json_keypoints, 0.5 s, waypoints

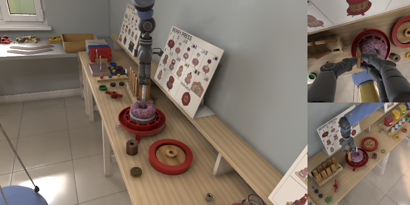R 803 -187 1001, -1 -3 -100, -45 -89 3, 7, tips 0 -15 176, 15 14 178, -15 14 178. Base. Camera 306 -1027 1452, 48 72 -50, 85 -52 8
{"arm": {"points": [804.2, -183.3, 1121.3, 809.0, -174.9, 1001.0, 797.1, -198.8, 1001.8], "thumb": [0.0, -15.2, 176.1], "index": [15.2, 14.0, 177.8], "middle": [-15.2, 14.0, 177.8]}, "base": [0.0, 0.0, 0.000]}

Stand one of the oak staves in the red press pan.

{"arm": {"points": [803.7, -184.8, 1089.0, 807.2, -179.4, 968.8, 798.3, -197.2, 969.4], "thumb": [0.0, -1.7, 170.1], "index": [15.2, 3.9, 173.6], "middle": [-15.2, 2.9, 173.6]}, "base": [0.0, 0.1, 0.001]}
